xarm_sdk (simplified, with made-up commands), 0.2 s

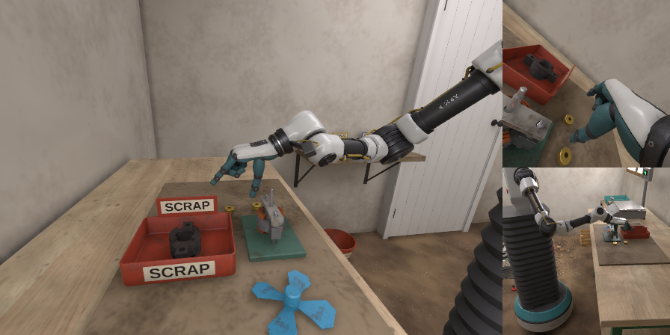R 520 -523 89, 33 -22 -92, 85 -34 39, 62, tips 15 -6 124, 15 97 126, 6 43 74, -10 40 66, -21 39 60. Base. Camera 759 -69 307, -51 -80 -31, -85 53 2
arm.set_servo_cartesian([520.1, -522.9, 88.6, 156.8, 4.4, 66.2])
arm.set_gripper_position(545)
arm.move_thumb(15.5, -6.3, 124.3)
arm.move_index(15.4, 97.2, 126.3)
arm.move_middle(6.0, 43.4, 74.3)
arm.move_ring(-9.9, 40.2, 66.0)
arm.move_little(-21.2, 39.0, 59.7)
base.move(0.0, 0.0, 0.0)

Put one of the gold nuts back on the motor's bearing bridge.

arm.set_servo_cartesian([525.3, -526.6, 80.3, 162.4, 3.1, 66.5])
arm.set_gripper_position(413)
arm.move_thumb(15.5, 5.7, 124.3)
arm.move_index(15.4, 90.1, 125.9)
arm.move_middle(6.0, 43.4, 74.2)
arm.move_ring(-10.0, 40.2, 65.3)
arm.move_little(-20.9, 38.9, 59.7)
base.move(0.1, 0.1, 0.0)
